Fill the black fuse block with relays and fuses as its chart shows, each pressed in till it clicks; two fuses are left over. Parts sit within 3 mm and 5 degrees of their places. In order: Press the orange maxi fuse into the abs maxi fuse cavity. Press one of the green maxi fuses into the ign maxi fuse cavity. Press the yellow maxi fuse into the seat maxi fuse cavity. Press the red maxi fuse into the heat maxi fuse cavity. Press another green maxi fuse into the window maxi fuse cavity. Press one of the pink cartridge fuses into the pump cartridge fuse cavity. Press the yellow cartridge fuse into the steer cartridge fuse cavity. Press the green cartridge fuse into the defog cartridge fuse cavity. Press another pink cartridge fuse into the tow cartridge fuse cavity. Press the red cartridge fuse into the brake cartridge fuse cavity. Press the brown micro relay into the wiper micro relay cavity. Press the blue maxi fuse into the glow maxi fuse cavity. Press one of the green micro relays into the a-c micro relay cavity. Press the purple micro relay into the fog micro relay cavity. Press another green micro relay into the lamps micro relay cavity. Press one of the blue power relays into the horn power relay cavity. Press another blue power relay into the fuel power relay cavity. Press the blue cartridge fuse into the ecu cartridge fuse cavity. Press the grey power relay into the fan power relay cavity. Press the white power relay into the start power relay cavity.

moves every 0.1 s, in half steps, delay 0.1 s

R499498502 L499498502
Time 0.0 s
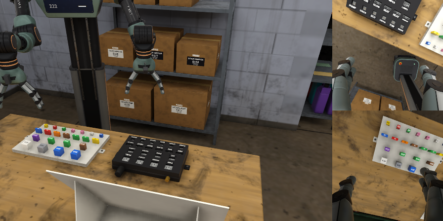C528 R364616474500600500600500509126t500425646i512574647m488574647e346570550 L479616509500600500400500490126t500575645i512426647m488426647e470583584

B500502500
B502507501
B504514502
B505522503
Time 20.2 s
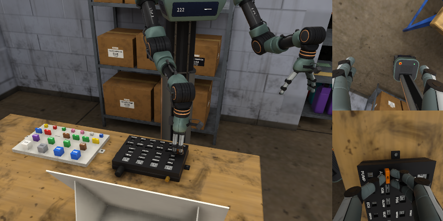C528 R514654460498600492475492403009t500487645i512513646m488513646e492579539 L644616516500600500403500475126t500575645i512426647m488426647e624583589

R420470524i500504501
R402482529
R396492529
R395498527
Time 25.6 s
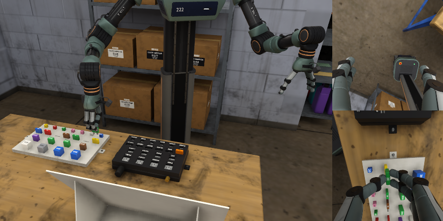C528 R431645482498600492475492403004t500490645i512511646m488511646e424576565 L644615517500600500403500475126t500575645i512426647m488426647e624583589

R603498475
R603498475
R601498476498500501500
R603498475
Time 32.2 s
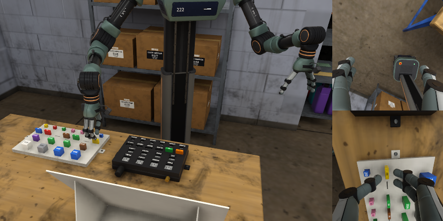C528 R427655483498600492475492404023t500480645i512519647m488519647e426578565 L644615517500600500403500475126t500575645i512426647m488426647e624583589

R501514502t500504500i500495500m500495500
R502526501i500495500m500495500
R502522501t500504501i500495500m500495500
R501510502t500504501i500495500m500495500
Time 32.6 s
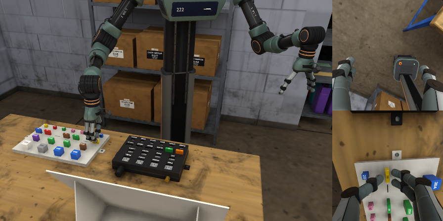C528 R427659483498600492475492404014t500483645i512515647m488514647e428579565 L644615517500600500403500475126t500575645i512426647m488426647e624583589

Rt500505500i500495500m500495500
Rt500506500i500495500m500494500
R499498502t500501500i500495500m500494500
Rt500505498i500496498m500496498
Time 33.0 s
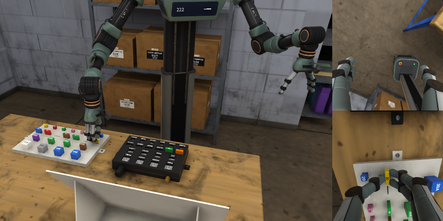C528 R427660483498600492475492404006t500487646i512511647m488510648e429579565 L644615517500600500403500475126t500575645i512426647m488426647e624583589

Rt500510495i500493496m500493496
R501498502t500515493i500491495m500491495
R501492502
R501484502m500490496
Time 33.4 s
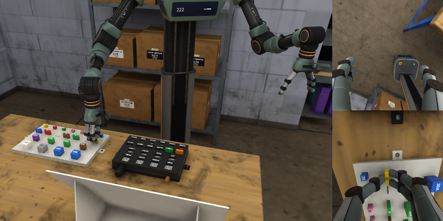C528 R427659483498600492475492404004t500488645i512509646m488509647e429579564 L644615517500600500403500475126t500575645i512426647m488426647e624583589

R501474502
R501468502
R501478502
hold
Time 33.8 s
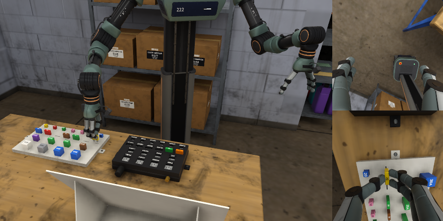C528 R427654483497600492475492404004t500488645i512509646m488509647e427578565 L644615517500600500403500475126t500575645i512426647m488426647e624583589

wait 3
R501498504
hold
hold
R501496502
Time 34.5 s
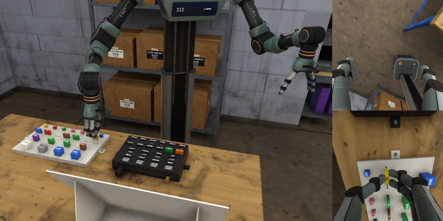C528 R427654483498600492475492404004t500488645i512509646m488509647e426578565 L644615517500600500403500475126t500575645i512426647m488426647e624583589

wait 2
R510480499
R524460497
R551454489
R578458481502500499500
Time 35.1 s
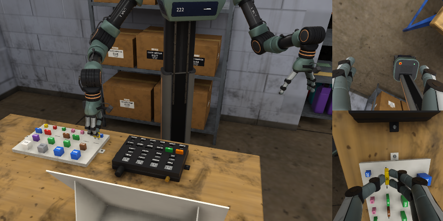C528 R430650482498600492475492404004t500488645i512509646m488509647e426577565 L644615517500600500403500475126t500575645i512426647m488426647e624583589

R597474475
R606488472502498499500
R605496473502498499500
R605496473502500499500
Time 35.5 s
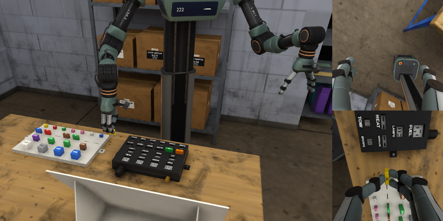C528 R449645477498600493475493403004t500488645i512509646m488509647e438584560 L644615517500600500403500475126t500575645i512426647m488426647e624583589

R603498473502500499500
R603500475502500499500
R596506477
R580514480
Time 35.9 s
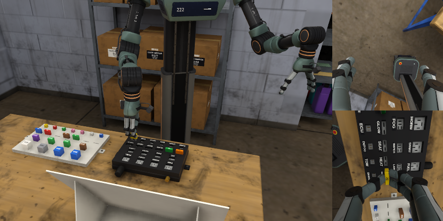C528 R472645471499600495475495403004t500488645i512509646m488509647e459588552 L644615517500600500403500475126t500575645i512426647m488426647e624583589

R552522486
R525524494
R506516500
hold
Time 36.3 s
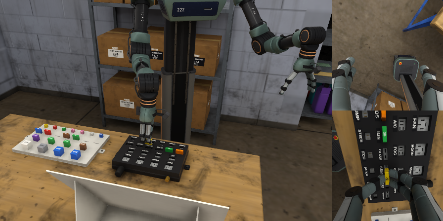C528 R485649467498600495475495403004t500488645i512509646m488509647e471587548 L644616517500600500403500475126t500575645i512426647m488426647e624583589

hold
hold
R501504502
R501510504
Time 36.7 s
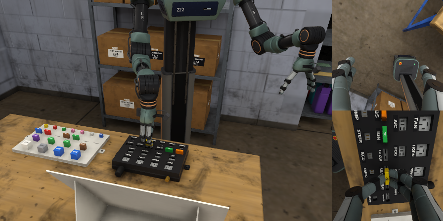C528 R484650467498600495475495403004t500488645i512509646m488509647e471587549 L644615517500600500403500475126t500575645i512426647m488426647e624583589

R499510504
R499508502
R498508501
R499508502
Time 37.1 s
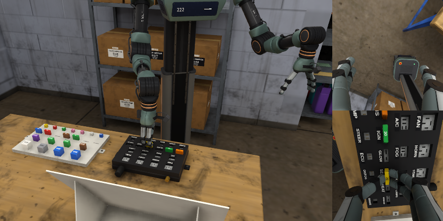C528 R485652468498600495475495403004t500488645i512509646m488509647e471587549 L644616517500600500403500475126t500575645i512426647m488426647e624583589

hold
hold
R499502502
hold
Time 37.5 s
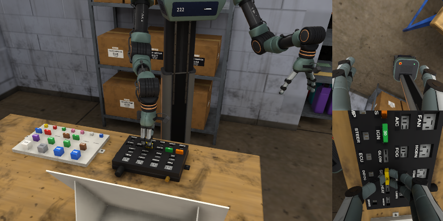C528 R485653467498600495475495403004t500488645i512509646m488509647e471587549 L644615517500600500403500475126t500575645i512426647m488426647e624583589

R499504502t500516493i500489496m500488494
R499512504t500522488i500484493m500483491
R497522505t500523488m500482491
R497526505
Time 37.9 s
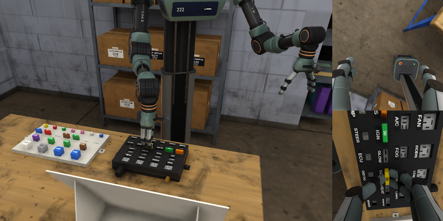C528 R485654467498600495475495403003t500489645i512509646m488509646e471587548 L644615517500600500403500475126t500575645i512426647m488426647e624583589

R496526507i500483493
R496524507
hold
hold
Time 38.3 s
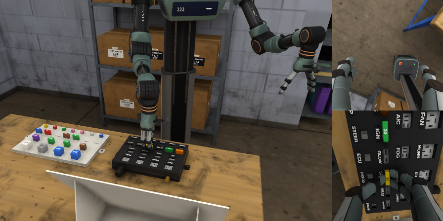C528 R485656467499600494475494403003t500489645i512509646m488509646e471587548 L644615517500600500403500475126t500575645i512426647m488426647e624583589

R497508505t500511495i500491496m500491496
R499500502t500499500i500499500m500499500
R499496502502500499500t500499500i500501500m500501500
R497492503t500498500i500503500m500503500
R489478505t500498500i500504500m500504500
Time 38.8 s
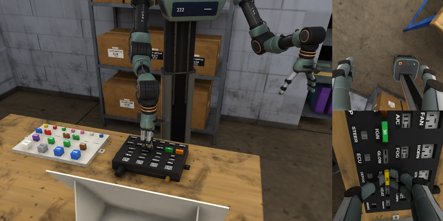C528 R485655467499600495475495403006t500487645i512510646m488510646e471587548 L644616516500600500403500475126t500575645i512426647m488426647e624583589

R474462510t500493500i500508500m500508500
R445462519
R415470524
R400482528
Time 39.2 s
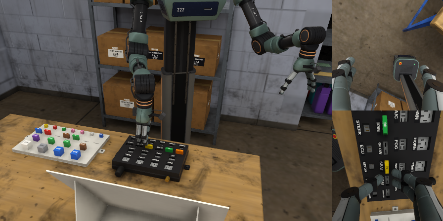C528 R479649469499600495475495403019t500481645i512517646m488517646e465588551 L644616517500600500403500475126t500575645i512426647m488426647e624583589

R396492529500500500500
R394498530498500501500m500501500
R396498529
R396498529
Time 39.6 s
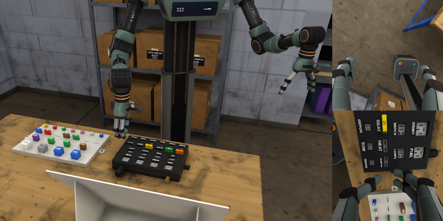C528 R456647475498600495475494403022t500480645i512519646m488519646e446586557 L644615517500600500403500475126t500575645i512426647m488426647e624583589

R398498529
R399498531498500501500
R397498531
R396498529
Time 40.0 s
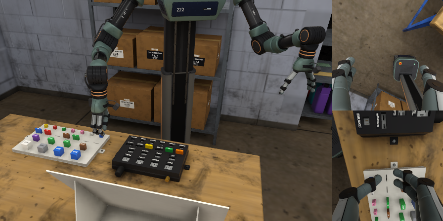C528 R433647481498600494475494403023t500479645i512519646m488519647e427578564 L644615517500600500403500475126t500575645i512426647m488426647e624583589

R398498529498502501500
R397498531
R397498531
R399496531
